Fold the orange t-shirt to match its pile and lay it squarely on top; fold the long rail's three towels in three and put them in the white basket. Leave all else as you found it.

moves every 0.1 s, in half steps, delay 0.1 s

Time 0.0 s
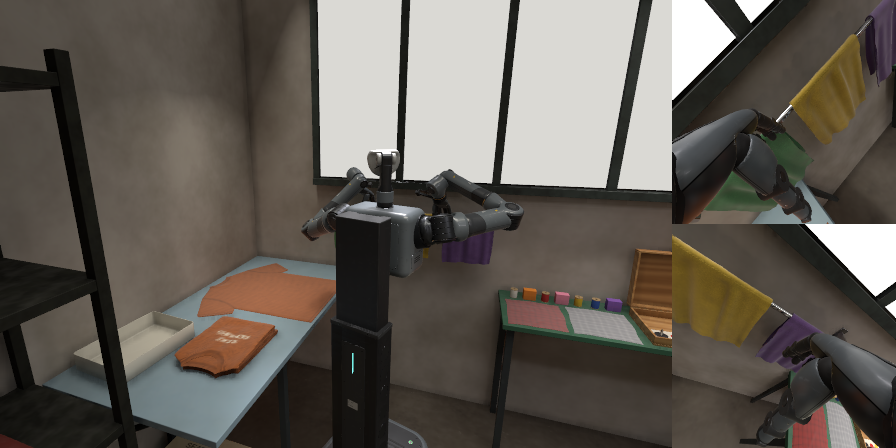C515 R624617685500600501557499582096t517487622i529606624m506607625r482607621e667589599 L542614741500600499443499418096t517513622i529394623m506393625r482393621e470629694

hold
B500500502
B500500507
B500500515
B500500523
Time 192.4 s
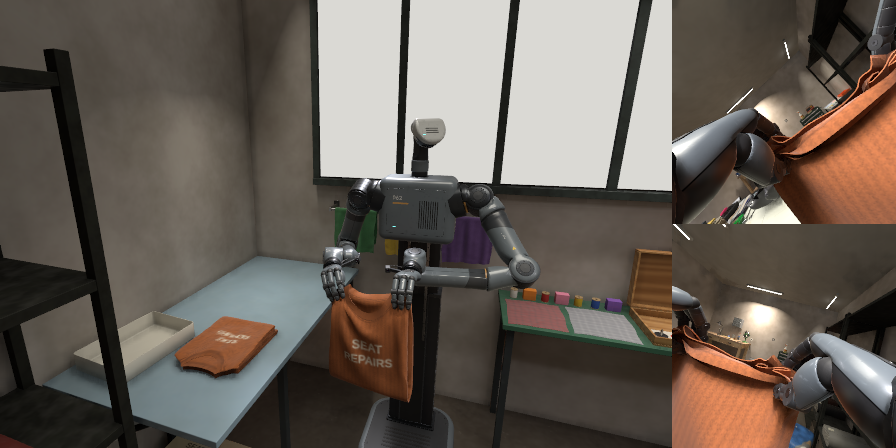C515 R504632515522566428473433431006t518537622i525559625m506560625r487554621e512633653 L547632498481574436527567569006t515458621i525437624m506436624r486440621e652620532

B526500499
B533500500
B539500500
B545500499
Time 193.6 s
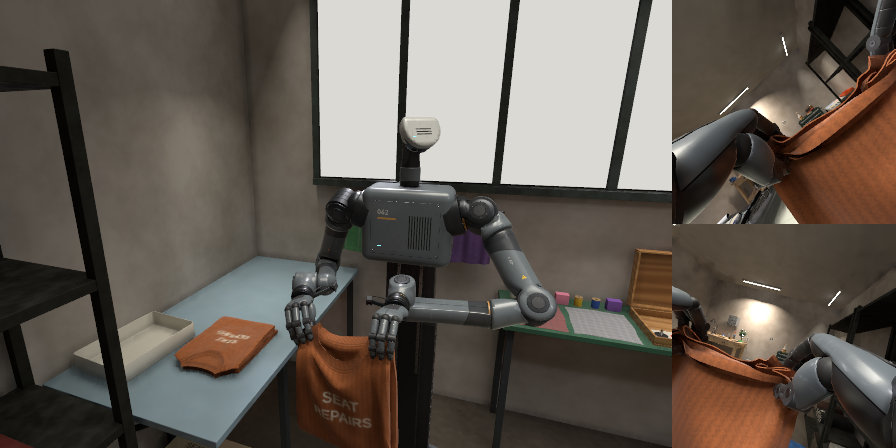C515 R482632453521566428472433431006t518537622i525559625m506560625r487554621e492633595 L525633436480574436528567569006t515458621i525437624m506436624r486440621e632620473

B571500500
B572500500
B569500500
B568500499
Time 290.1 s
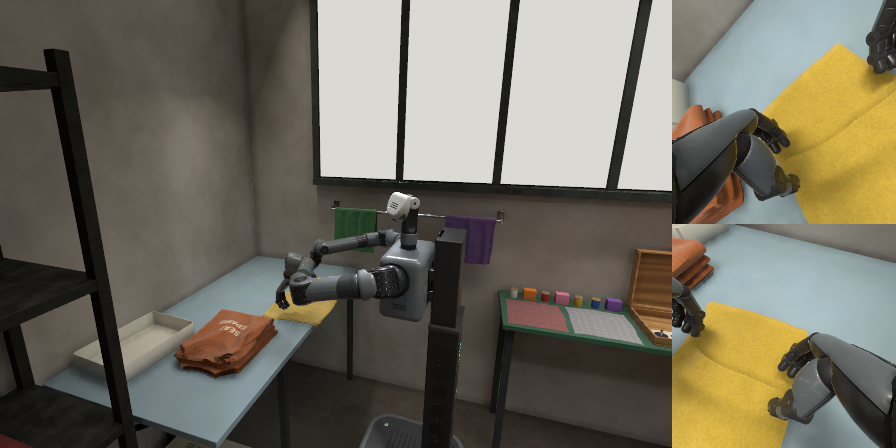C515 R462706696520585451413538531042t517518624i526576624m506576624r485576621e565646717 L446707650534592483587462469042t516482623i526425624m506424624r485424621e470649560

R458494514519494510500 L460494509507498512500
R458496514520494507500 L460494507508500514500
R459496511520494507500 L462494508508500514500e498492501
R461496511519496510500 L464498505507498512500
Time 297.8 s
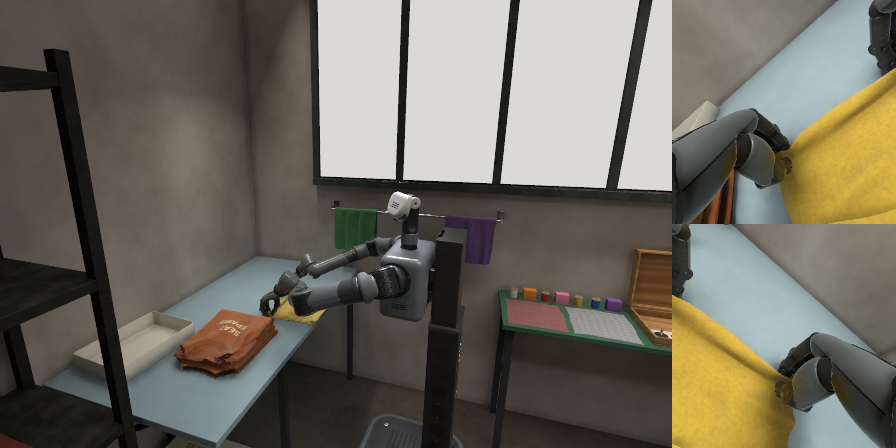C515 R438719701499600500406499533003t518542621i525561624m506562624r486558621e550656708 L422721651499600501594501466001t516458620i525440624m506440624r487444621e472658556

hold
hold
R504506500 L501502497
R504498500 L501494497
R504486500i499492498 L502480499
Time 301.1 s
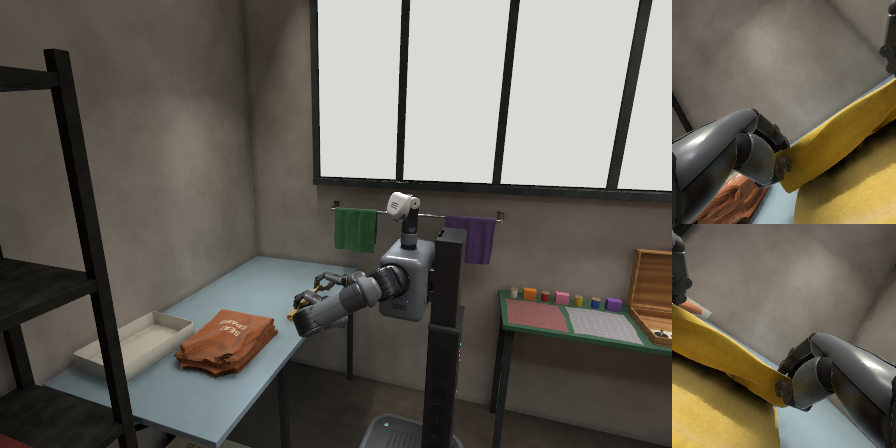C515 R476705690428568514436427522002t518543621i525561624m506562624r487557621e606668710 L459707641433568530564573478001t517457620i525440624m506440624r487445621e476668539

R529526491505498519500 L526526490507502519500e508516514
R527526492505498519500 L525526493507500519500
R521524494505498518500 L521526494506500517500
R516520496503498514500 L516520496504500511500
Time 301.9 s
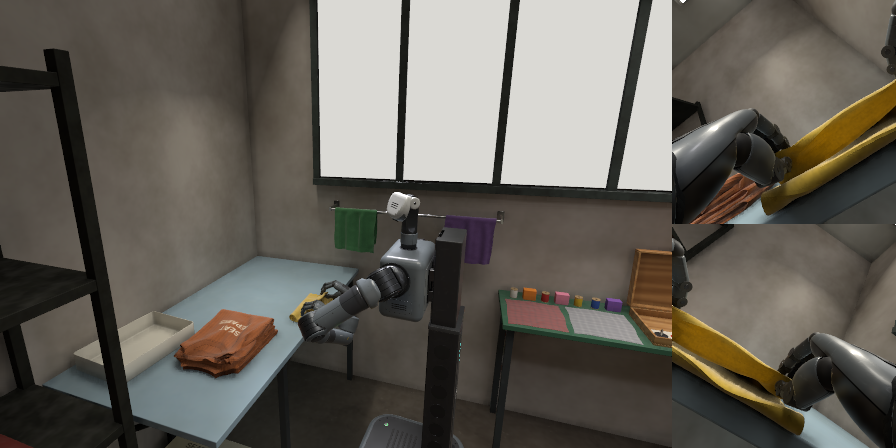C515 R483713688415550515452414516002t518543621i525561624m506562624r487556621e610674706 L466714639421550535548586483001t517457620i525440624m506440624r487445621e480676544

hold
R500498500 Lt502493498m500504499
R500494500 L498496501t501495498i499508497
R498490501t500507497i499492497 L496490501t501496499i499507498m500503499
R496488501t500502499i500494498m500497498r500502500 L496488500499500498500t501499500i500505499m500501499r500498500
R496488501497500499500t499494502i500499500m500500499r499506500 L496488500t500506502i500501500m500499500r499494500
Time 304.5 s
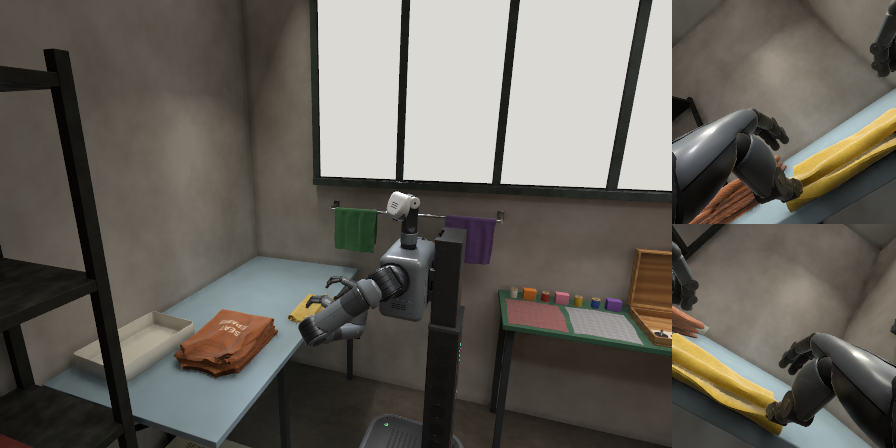C515 R494707684420558514445419521055t516511624i527582625m506582625r484582621e618662708 L476708635427559534556581480055t517489623i527417625m506417624r484417621e481678539

hold
L502502499
hold
hold
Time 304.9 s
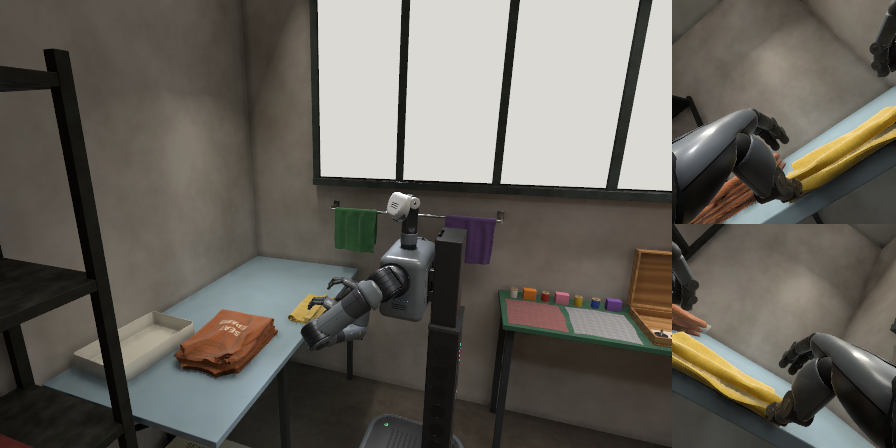C515 R496708684421559513444420521055t516511624i527582625m506582625r484583621e619662708 L478709635427560533557580479055t517489623i527417625m506417624r484417621e483680538

R497502499500500496500t500499500i500502500m500501500r500501500 L498502501499500496500t500501500i500499500m500499500r500499500
R495504498499500492500t500498500i500503500m500503500r500502500 L499504503498498494500t500502500i500498500m500498500r500498500
R493506498498502490500t500496500i500503500m500504500r500503500 L498506505496498491500t500503500i500497500m500497500r500497500
R493510498498502488500t500498500m500502500 L497506508494498490500i500498500m500498500r500498500
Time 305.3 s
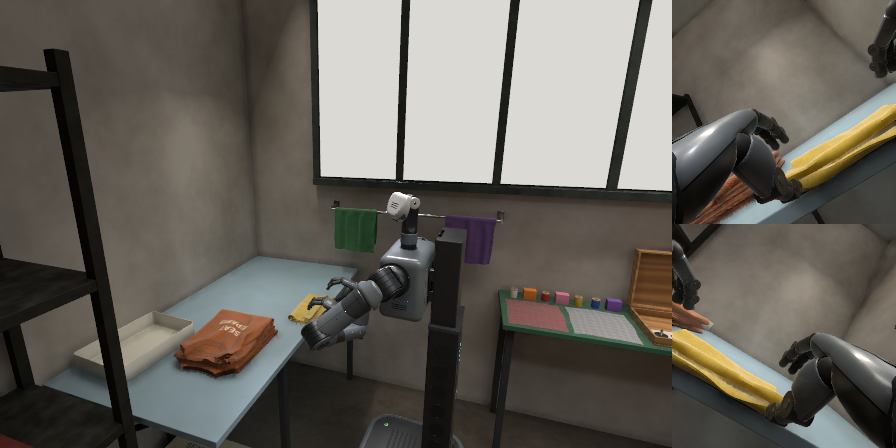C515 R495709684423562513441422521058t516510624i527584625m506584625r484584621e619662708 L478710635429563532559578479058t517490623i527416625m506416624r484416621e483680538

R490512497499502487500t500495500i500504500m500504500r500505500 L497506508493498488500t500505500i500495500m500496500r500496500
R490510495499504485500t500498500i500502500m500502500r500502500 L497508510495498487500t500502500i500498500m500499500r500498500
R488508496498504484500t500494500i501506500m500506500r499506500 L495510508494500485500t500506500i501494500m500494500r499494500
R489510498498502484500t501498500i500502500m500502500r500502500 L494508507494500485500t500502500i500499500m500498500r500498500
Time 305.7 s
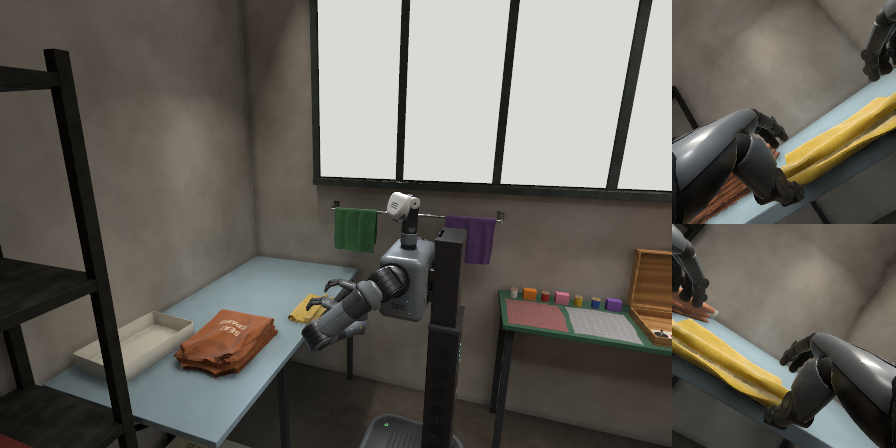C515 R493712683431571514433429524065t516506624i527587625m506588625r484588621e618664707 L477712637435571528567571476065t517494623i527412625m506413624r484412621e484681539

R491510499498502484500t501493500i501507500m500507500r499507500 L493508505494498485500t500507500i501494500m500493500r499494500
R491510499498502484500t500497500i500502500m500502500r500502500 L493508505493498488500t500501500i500499500m500499500r500499500
R488510502499504485500t500495500i500505500m500505500r500505500 L491510505493498488500t500505500i500495500m500495500r500495500e496496506
R486510503499504487500r500502500 L490510506494498490500t500502500i500498500m500498500r500498500
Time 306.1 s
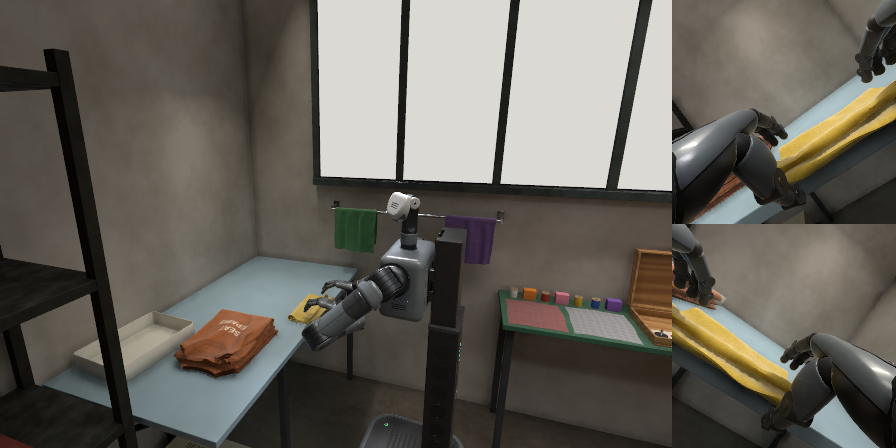C515 R491715683441580514425440527077t517500624i528593625m506593625r483593621e614666708 L476715638444580523575561473075t516499623i528408625m506408624r483407621e484681539

R484510504502504489500t500497500i500503500m500503500r500503500 L487510505494498490500t500504500i500496500m500496500r500496500
R484512504502504489500t500497500i500502500m500503500r500503500 L487512505494498490500t500501500i500499500m500498500r500499500
R488514502502504489500i500502500 L489514504495498491500t500503500i500497500m500497500r500497500
R492516501502502489500 L493514503495500491500
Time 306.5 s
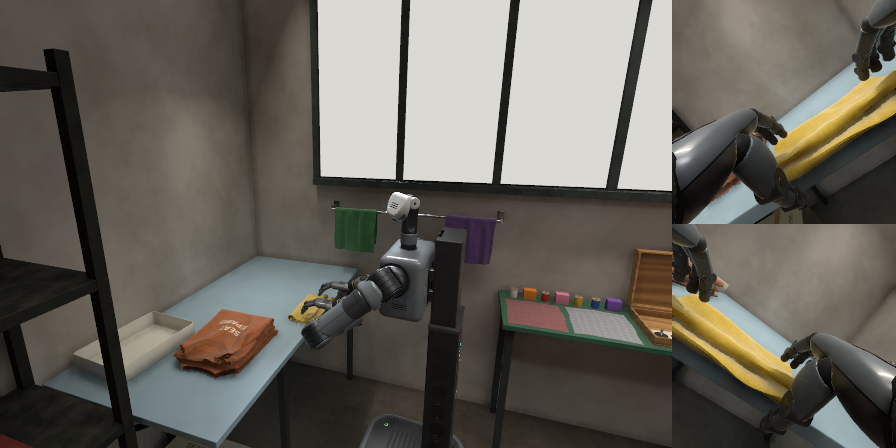C515 R488717684448584516421446528084t517497624i528596625m506597625r483597621e610668709 L473718639449584519579554472081t516502623i528405625m506404624r483404621e483681540

R496516501501502491500 L498518501
R504518499 L501518497499500496500
R509512496499500498500 L509512496
R515504494 L515504494
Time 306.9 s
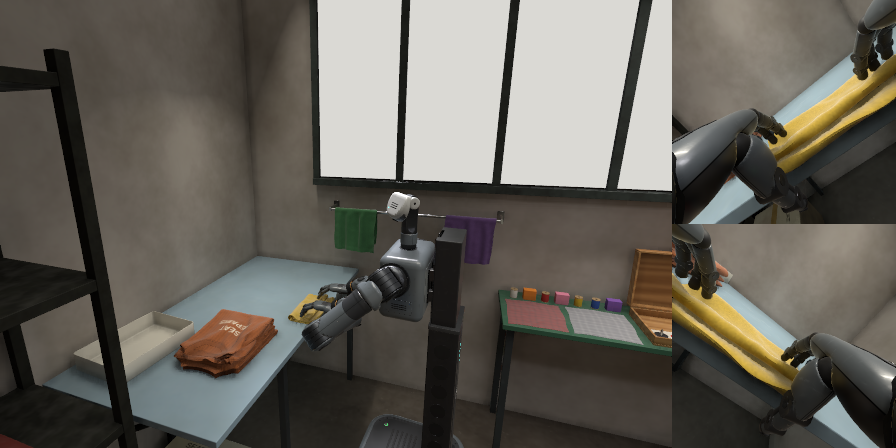C515 R488721684453587517418450529085t517496624i528597625m506598625r483598621e608670709 L473721639453587517582550471085t516504623i528402625m506403624r483403621e484682540

R519500493 L519500493
R521500492 L521500492e503502501
R519498493 L521500492e501502504
R519498493 L519500493e503504503
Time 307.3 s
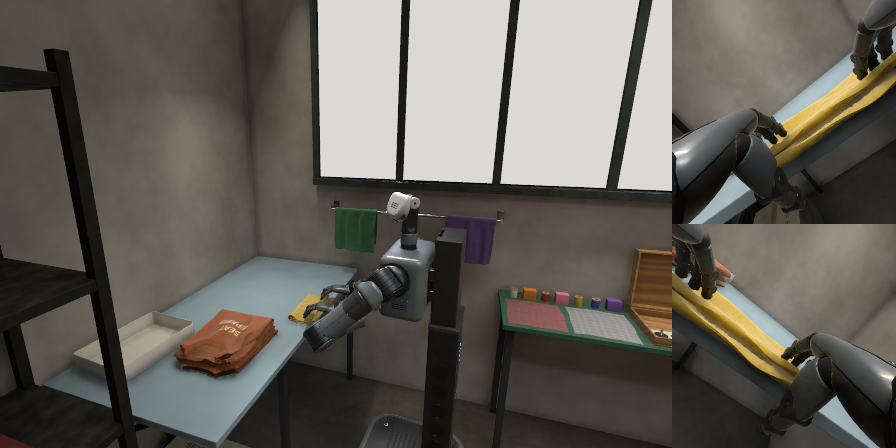C515 R492721682453587517418450529085t517496624i528597625m506598625r483598621e611669708 L478722637453587517581550471085t516504623i528402625m506403624r483402621e485683539

R518500495 L517500494
R516500496 L516500496
R513500495 L514500497
R509500496 L509498496
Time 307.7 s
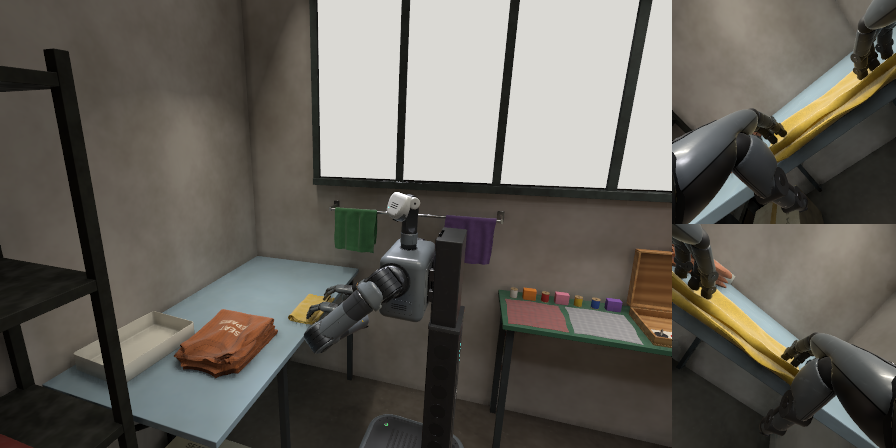C515 R496721681453587517418450529085t517496624i528597625m506598625r483598621e613667708 L481722636453587517581550471085t516504623i528402625m506403624r483402621e486684539

R506500498
L502500499
hold
hold
R504500499 L502500499
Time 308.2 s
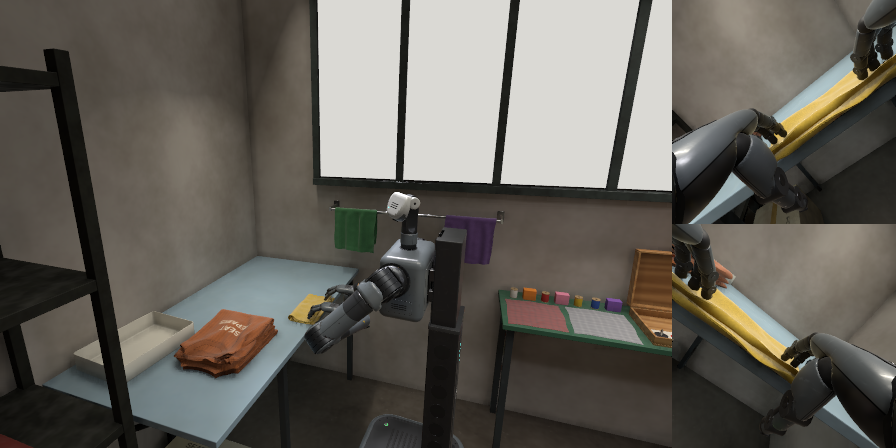C515 R497721681453587517418450529085t517496624i528597625m506598625r483598621e614666708 L482722636453587517581550471085t516504623i528402625m506403624r483402621e486684539

R507500497 L506500498
R511498496 L512500498
R513498495501500502500 L514498497
R517500494e509488501 L516498496501498502500
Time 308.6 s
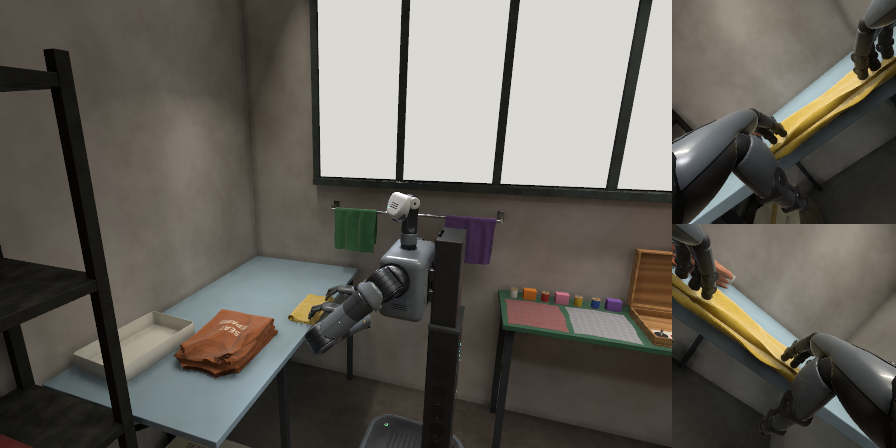C515 R498721680453587517418450529085t517496624i528597625m506598625r483598621e615666708 L484722635453587517581550471085t516504623i528402625m506402624r483402621e486685539

R517500494 L517500494
R519500493499500503500 L517502494501500502500
R519500493500500504500r500498500 L517502494501500502500t501499500i500501500m500501500r500501500
R519502495501500504500t500505501i500497501m500499500r501494500 L519502493501500504500
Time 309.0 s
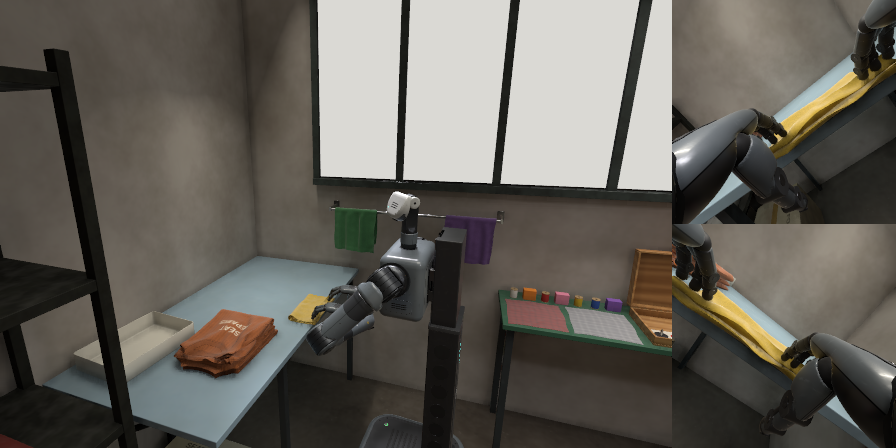C515 R502721679452586517419449529085t517496624i528597625m506598625r483598621e618664708 L487721634452586517581551472085t516504623i528402625m506402624r483402621e488686540

R519504495502500506500t500502500i500498500m500498500r500498500 L519502495502500506500t500498500r500502500
R518504495502500506500t500505501i500498500m500499500r500496500 L518504495502500506500i500501500m500501500r500501500
R518506495502500506500t500499500i500500499m500498500r500502500 L517506494500500506500t500498500r500502500
R517506494502500506500t500502500i501500500m500499500r500498500 L517506494500500506500t500499500i500501500m500501500r500501500e516518496
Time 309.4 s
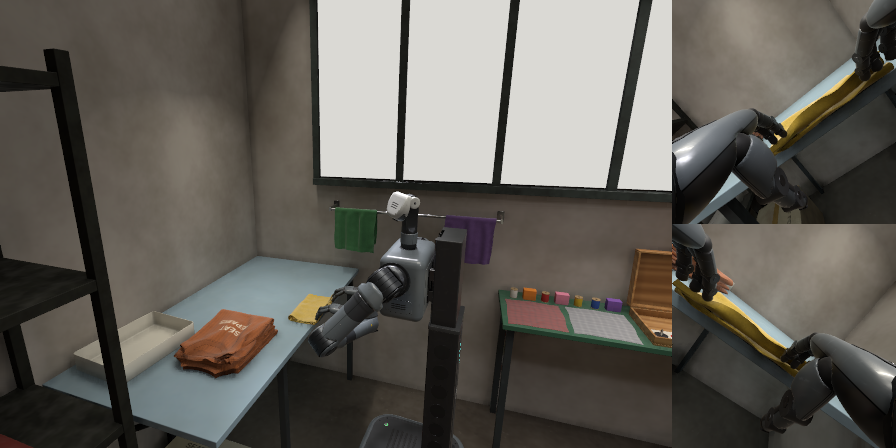C515 R506721678448584518421445528080t517499624i528595625m506596625r483594621e621663706 L491722633449584518579555473082t517502623i528404625m506403624r483404621e489688540

R514506492501500504500t500506501i500497501m500497500r500498500 L515506494502500506500i500501500m500501500e521520492
R511504496501500504500t500498500i500499500m500499500r500499500 L509506496m500501500e518516491
R509504496t500503500i500495500m500498500r500497500 L507504497501500502500e516512492
Rt500508500i500493500m500497500r500497500 L504502499e509508496
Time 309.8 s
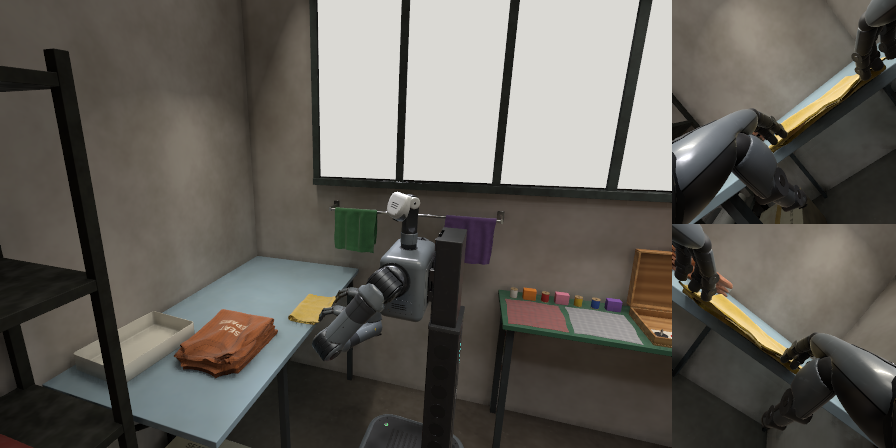C515 R509723676445581519423442527075t517502625i528593625m506594625r483592621e623663705 L494723632445582519577558473080t517501623i528405625m506404624r483405621e493691539

Rt501515501i499491501m500496500
Rt500496499i500501500m500499500r500503500 L500500500
Rt500490499i501507500m500503500r500505500
R500498500501500502500t500489498i501508499m500503500 L500498500t500499500i500501500m500501500r500501500
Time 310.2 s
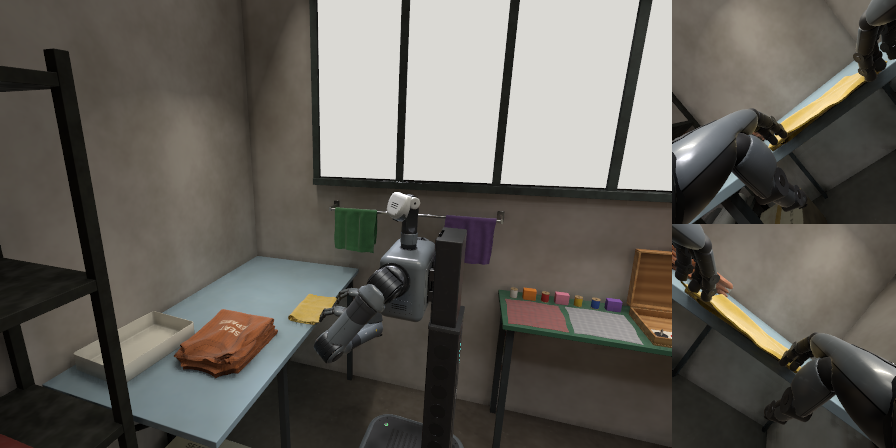C515 R510723676445581519423442527062t517510625i527586626m506591625r484590621e623663705 L494723632445581519577558473080t517501623i528405625m506405624r483405621e494692539

R499494503499498503500 L498494501503502501500
R498492505498498505500t500500499i500500499m500499500r500499500 L496490501504502505500t500498500i500502500m500503500r500502500e505502492
R496488506497496508500t500503500i500499500m500498500 L493486503505502507500t500495500i500502500m500501500r501506500e503502492
R492484507495494510500t500509501i500495501m500496500r500497500 L489484504507504506500t500497500i500502500m500502500r500502500
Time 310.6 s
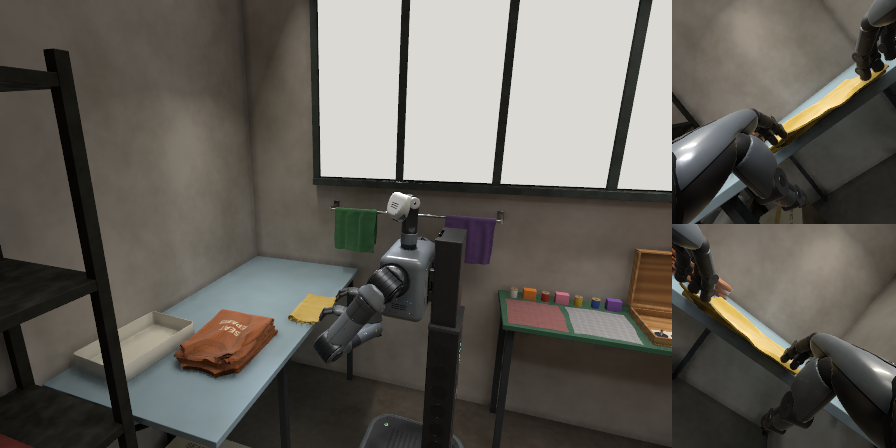C515 R509722677443580518425440527078t517500623i528594625m506594625r483594621e623661706 L494722632444580521575560473078t517500623i528406625m506406624r483406621e495692538

R487484511494492513500t500503500i500499500m500500499r500497500 L485486506508504505500t500496500i500502500r500505500
R483488513494492513500t500506500i500496500m500499500r500496500 L479488506507504508500t500491500i500505500m500504500r500505500
R478492510496494512500t500499500i500501500m500498500r500498500 L475492507507504508500t500498500i500503500m500504500r500502500
R474496510497496510500t499500500i500501500m500499500r500497500 L474496510505502509500t500494500i500503500m500502500r500503500
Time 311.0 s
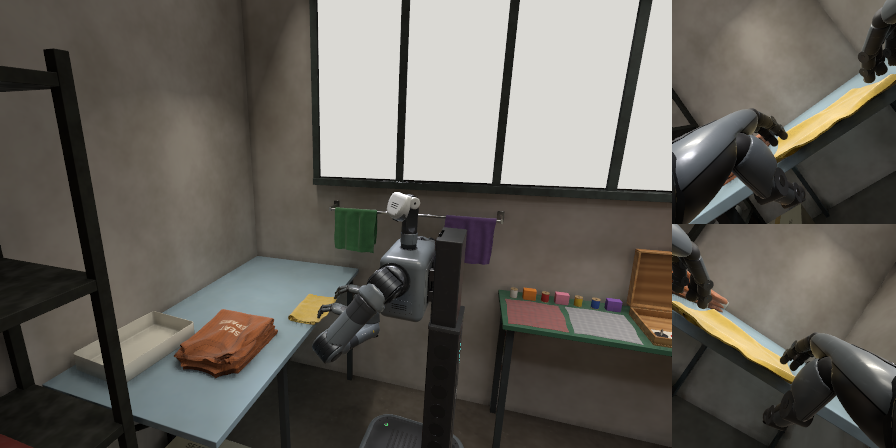C515 R506718679435575512429435525069t517505624i528591625m506592624r483591621e622658707 L491719633440576527571565475070t517495623i528409625m506408624r484412621e493691536

R470498511500498506500t500505500i500498500m500498500 L469498510503500507500t500502500i500502500m500503500r500499500
R470498511502500506500t500501500i500499500m500498500 L468498510502500506500t500499500i500503500m500503500r500502500
R468500510502500506500t500501500i500497500m500496500r500498500 L468500510502500506500t500498500i500502500m500501500r500501500e486486503
R468500510502500506500t500500499i500496500m500495500r500497500 L468500512t500492500i500503500m500501500r500502500
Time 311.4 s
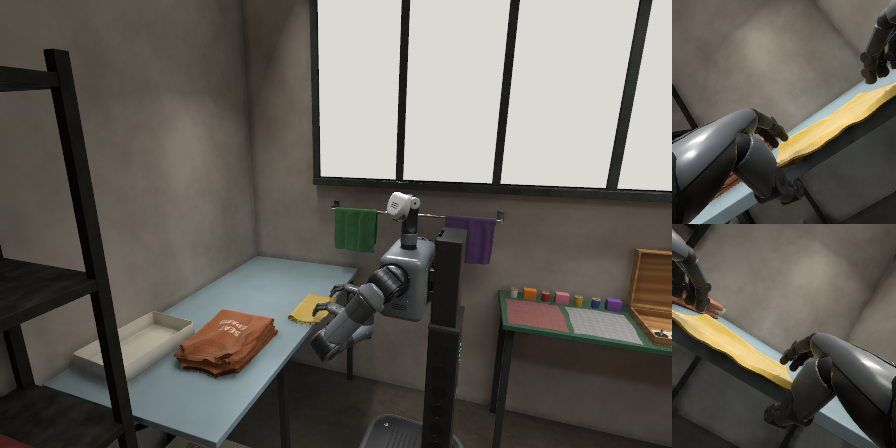C515 R500718681431571511432430524065t517508624i527589625m506590624r484588621e620662707 L484718636437572529568570476063t517492623i527413625m506412624r484413621e491689536

R470504511502500506500t500501500i500497500 L470504511501500504500t500498500i500501500
R473510508t500501500i500501500m500499500 L473510508502500506500t500502500i500501500m500503500
R481518505501500502500i500498500e483518500 L481516505
R487520505501500502500 L487520505m500502500
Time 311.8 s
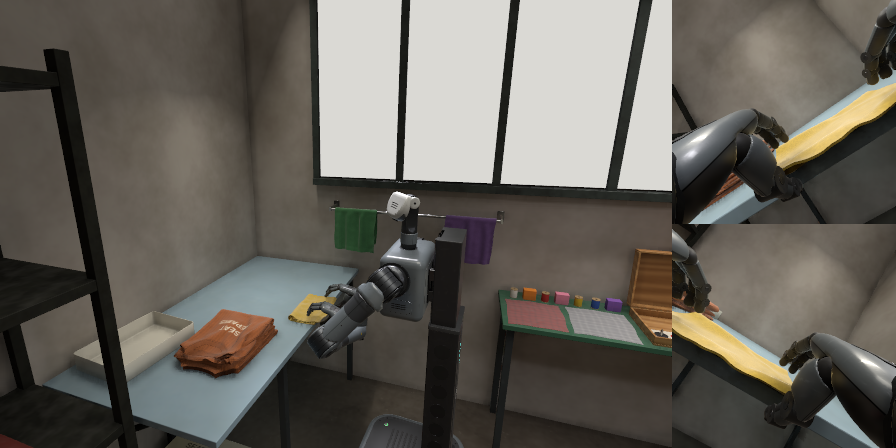C515 R492719684428568511435428523061t517509624i527587625m506585624r484585621e615668707 L477720638434569530565573477059t517490623i527415625m506414624r484415621e489687537

R493520503 L493520503501502502500
R498516501501500502500m500499500 L496516501
R500508500
hold
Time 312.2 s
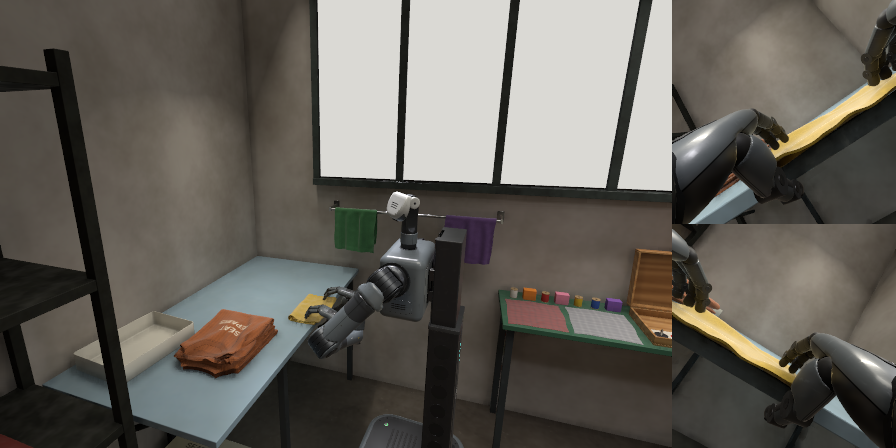C515 R491723684427567512436427523060t517508624i527585625m506586624r484585621e614671706 L475723639433568531564573477060t517491623i527415625m506415624r484415621e489688538

hold
L500502500
R500500500
R500502500 L502502499
L500504500
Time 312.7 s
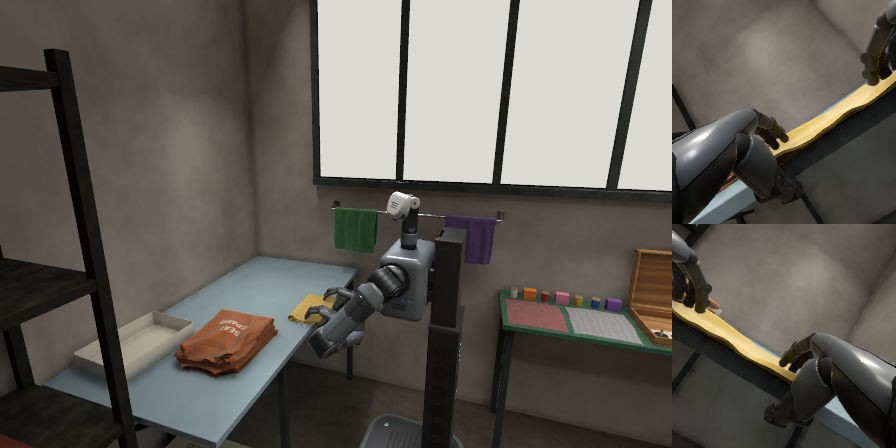C515 R491723684427567512436426523060t517508624i527585625m506585625r484585621e614671706 L475724639434568531564573477060t517491623i527415625m506415624r484415621e490688538

R499502498 L500504500
L500502500
R502502499 L502504499
R506502500 L506504498
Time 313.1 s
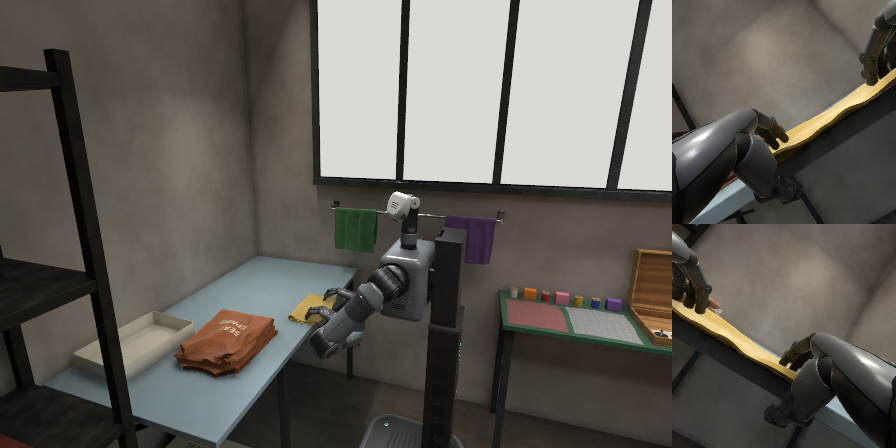C515 R491724684427567512436426523060t517508624i527585625m506585625r484585621e614671706 L475725639434568531564573477060t517491623i527415625m506415624r484415621e490688538

R509504496 L509502496
R511502496 L511502496
R511502496 L511504496
R511502496 L511504496
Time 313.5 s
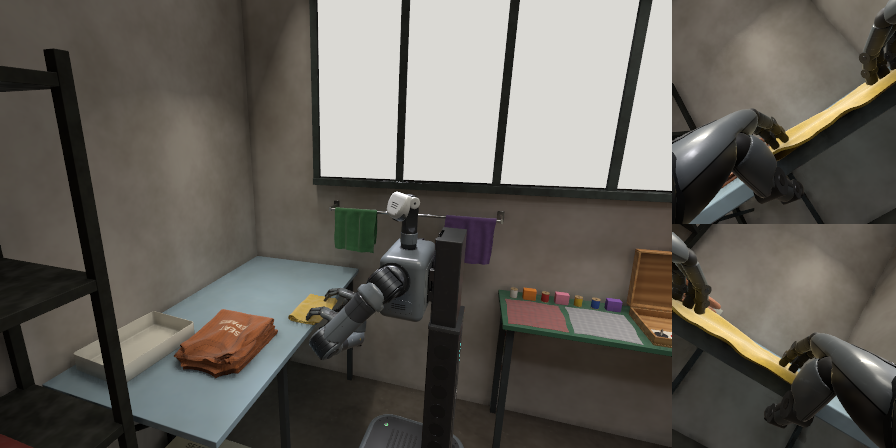C515 R493724684427567512436426523060t517508624i527585625m506585625r484585621e615671706 L477725639433568531564573477060t517491623i527415625m506415624r484415621e491689538

R511502496 L511504496
R511502496 L511504496
R512502498 L511504496
R512502498 L513504495
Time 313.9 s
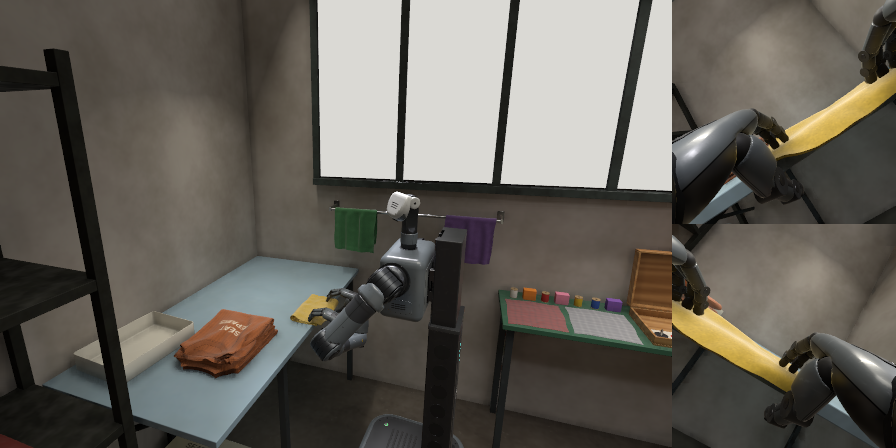C515 R495724683427567512436426523060t517508624i527585625m506586625r484585621e616670705 L479726638433568531564573477060t517491623i527415625m506414624r484415621e492690537

R511500496 L512504498i500501500
R507500497i500500499 L506504500
L502504499m500502500
Rr500499500
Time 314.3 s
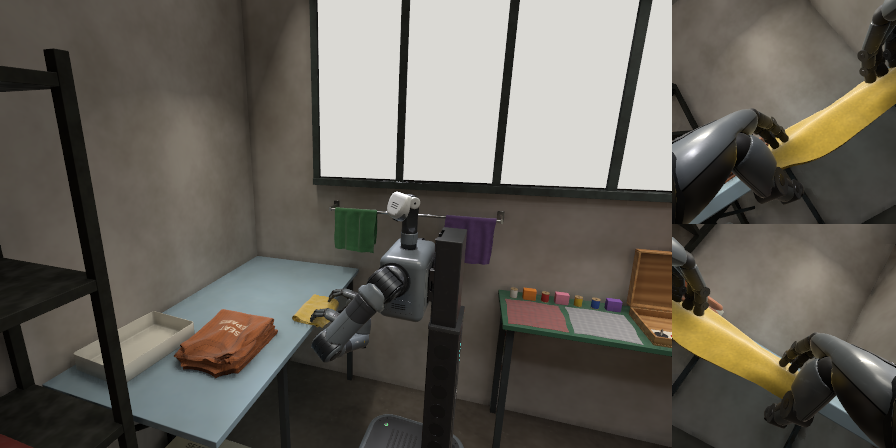C515 R497724682427567512436426523060t517508624i527585625m506586625r484586621e617669705 L481726637433568531564574477061t517491623i527414625m506414624r484414621e493691537

Li500502500
Ri500500501m500498500
Lm500503500r500502500
hold
R498502501t500499500m500499500 L500504500500498500500t500501500r500501499
R498506501502500510500 L500506500504500509500
R498508501505500519500i500501500m500500501r500501500 L497508499507500519500i500501500m500502500r500500499
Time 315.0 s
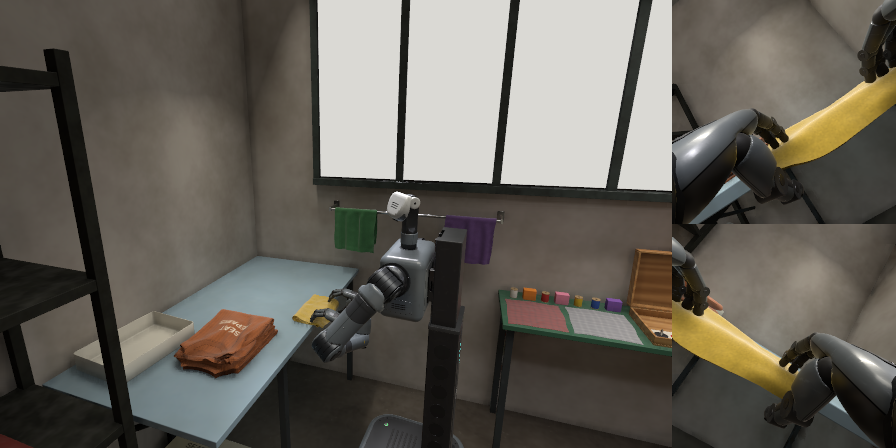C515 R497724682427567512436426523060t517508624i527585625m506585625r484585621e617669705 L481726637433567531563574477061t517492623i527414625m506414625r484415621e493691537

R496510501509500522500t500499500m500501500 L496510500509500522500t500501500m500501500r500499500
R496512501509500524500t500498500i500502500m500501500r500502500 L494512500509500522500t500502500i500499500
R496510501507498525500r500502500 L494512500509500524500m500499500r500498501
R496510501507498523500t500498500m500502500r500502500 L494510500509500524500t500502500i500498500m500499500r500498501
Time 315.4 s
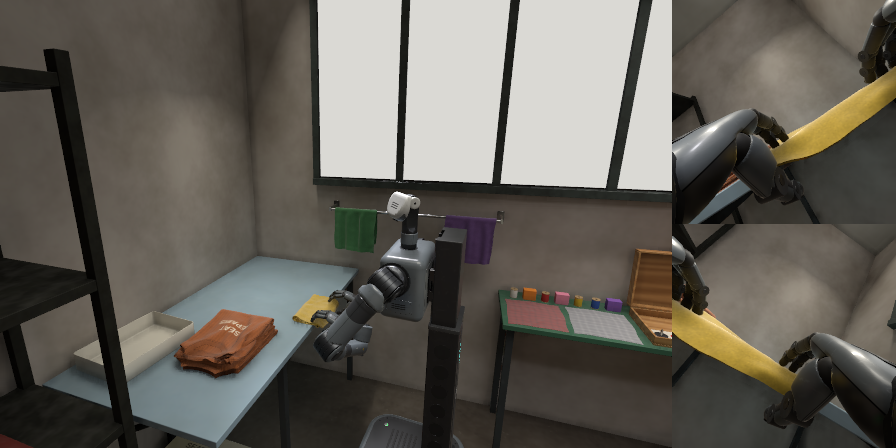C515 R497726682417553516450415518063t517507624i527586625m506587625r484586621e615674703 L481727637423554535551584482062t517493623i527414625m506414625r484414620e494692540

R496510501509500522500 L496510501509500522500m500499500
R496508501509500522500t500503500i500498500m500497500r500497500 L496510501507500523500t500497500i500502500m500503500r500503500
R496504500503500514500t500503500i500500499m500499500r501494500 L496502501505498513500t500493500i500504500m500502500r501508500
R497496499t500509500i500497500m500497500 L496496501t500497500i500503500r500501500
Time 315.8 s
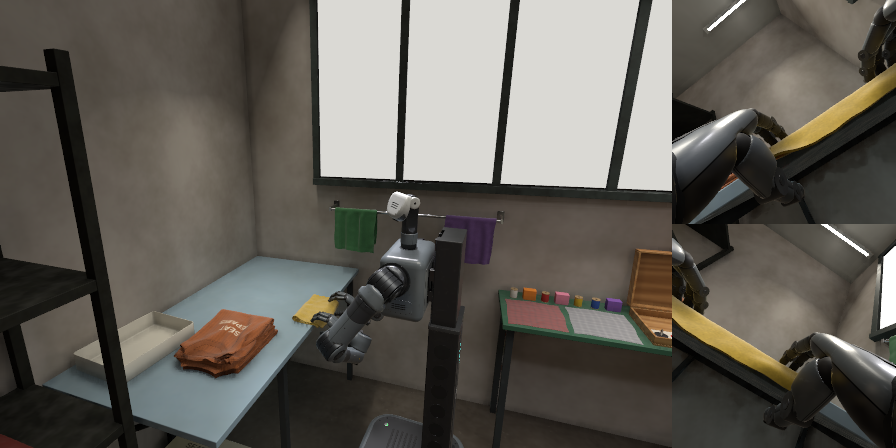C515 R496727683408536518466407512065t517506624i527587625m506588625r484588621e611681701 L480729637415536538534593488065t517494623i527413625m506413625r484412621e496694544

R500492500t500503500i500497500m500496500 L497494499500500500500t500496500i499505500m500505500r500505500e503502492
R501494502t500504500i499494500m500495500r500495500 L497494499t500496500i499505500m500505500r500505500e505504490
R498494501t500503500m500495500r500495500 L500494500i499505500m500505500r500505500e502502493
R498492501i499493500m500495500r500495500 L500492500t500496500i500505500m500505500r500505500
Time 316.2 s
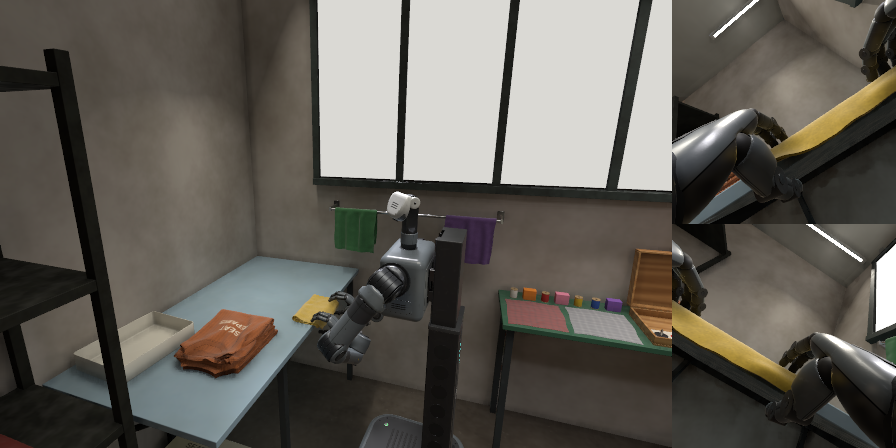C515 R495726683408534518468406512055t517512624i527583625m506584625r484582621e611681701 L479728637414534538533594489054t517488623i527418625m506417625r484417621e497695543

R498492501t500503500m500495500r500495500 L498492501t500496500i500505500m500505500r500505500
R500494500t500506500i499493500m500493500r500495500 L498492501t500494500i499507500m500507500r500505500
R500492500t500509500r500495500 L500494500t500496500i500505500r500505500
R500492500t500506500i499493500m500493500r501493500 L500494500t500495500i499507500m500507500r501508500
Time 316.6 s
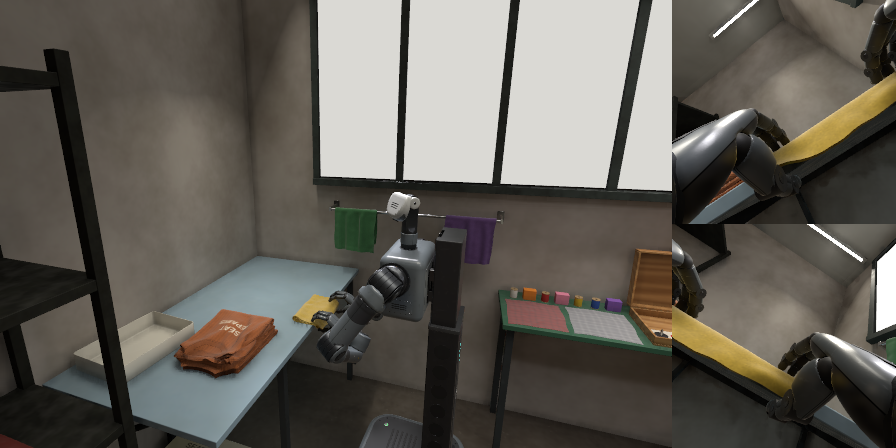C515 R495724683408534518468406512044t517516624i526576625m506577625r485576621e611680701 L479726638414534538533594489043t517483624i526424625m506423625r485423621e497695543

R500494500499500498500t500508500m500494500 L500492500499500498500t500491500r501506500
R500494500i499493500m500492500r501493500 L500492500t500490500i499507500m500507500r501507500
R500492500499500498500t500510500i499490500m500489500r501490500 L500494500499500498500t500489500i499510500m500511500r501506499
R500492500499500496500t500504500i499494500m500494500r500495500 L500494500499500498500t500498499i500503499m500502499r501506499
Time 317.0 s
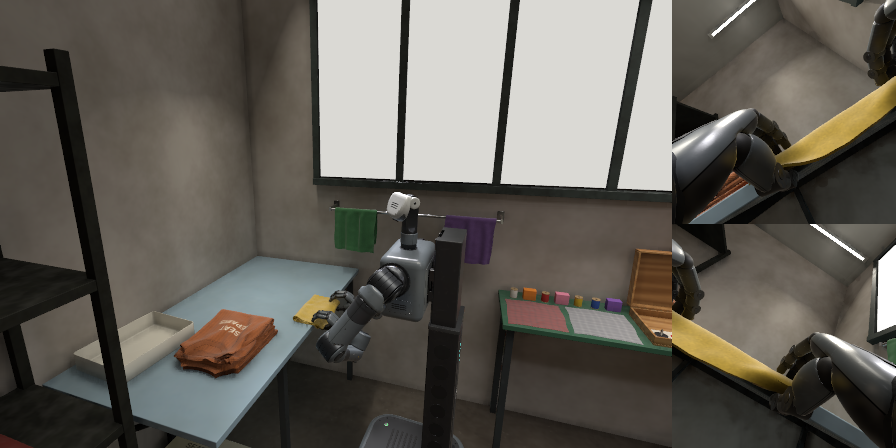C515 R495723683408535518467406512028t517525624i526569625m506570625r485569621e612679702 L479725638414535538534593488028t517475624i526430625m506430625r485430621e496694542

R500494500t500504500i499494500m500494500r501494500 L502492499499500496500t501490497i499508498m500505498r501507500
R502496499499500498500t500505500i499494500m500493499r501494500 L502494499t502482494i499512496m500507497r501508500
R500496500i499494500 Lt502481494i499512497m500508498
Rt500505499i499493499m500493499r501494499
